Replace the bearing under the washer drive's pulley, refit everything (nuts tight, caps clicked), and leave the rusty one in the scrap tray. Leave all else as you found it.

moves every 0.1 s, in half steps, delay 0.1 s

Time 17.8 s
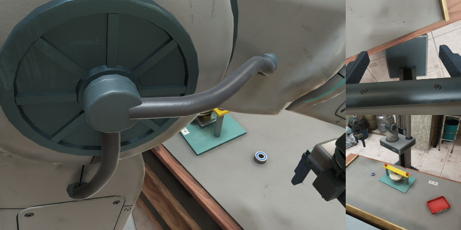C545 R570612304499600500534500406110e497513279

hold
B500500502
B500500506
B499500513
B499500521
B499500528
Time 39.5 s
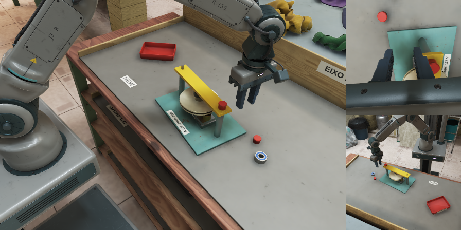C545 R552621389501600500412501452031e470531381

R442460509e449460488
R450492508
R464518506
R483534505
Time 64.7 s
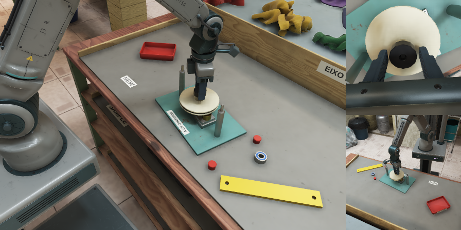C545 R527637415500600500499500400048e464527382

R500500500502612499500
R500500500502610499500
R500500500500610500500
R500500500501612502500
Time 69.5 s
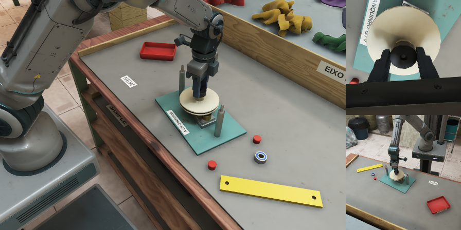C545 R527637415500600499546501589039e474532363

R500502500502400499500
R500502500502438499500
R500502500502478499500
hold
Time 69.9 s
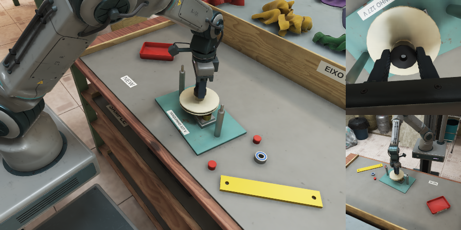C545 R527637415500600499491501600039e477535357

R500502500502500499500
R500502500502500499510
R500502500502500499509
hold
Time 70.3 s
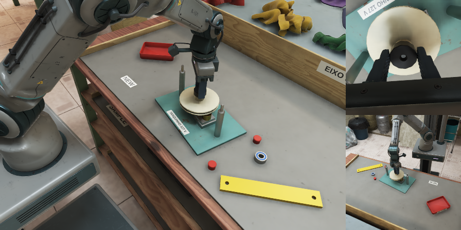C545 R527637415500600499490501599049e477535357

hold
R500500500500508500500
R500500500500544500500
R500500500500584500500
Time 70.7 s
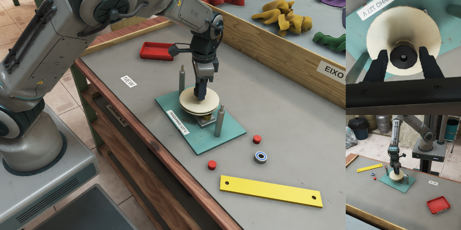C545 R527637415500600500496500600048e477535357

R499500502500604500500
R498500501500606500500e485486527
R500498500500606500500
R500500500500606500500
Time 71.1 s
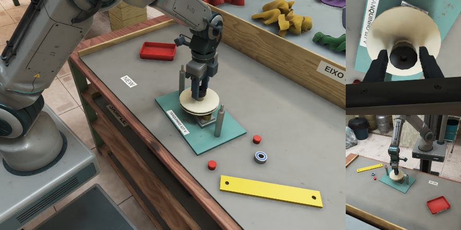C545 R527637415500600500565500576048e474532363

R500500500500606500500
R500500500500606500500
R502498499502606499500
R500500500502606499500
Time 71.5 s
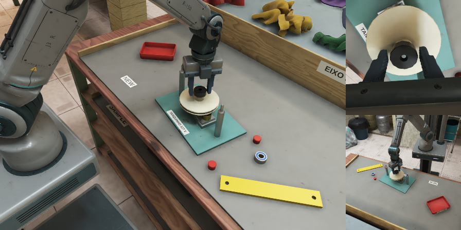C545 R527637415500600500600500507048e470529370

R500500500501606502500
R500500500501606502500
R500500500500606500500
R500500500500606500500
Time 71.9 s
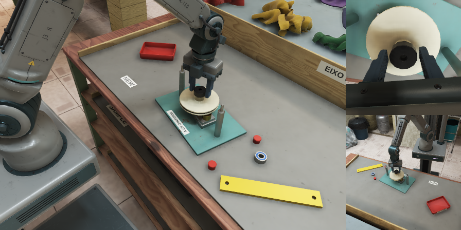C545 R527637415500600500575500434048e467528376

R500500500500606500500e490498522
R500500500500606500500
R499500498501606502500
R500500500501606502500
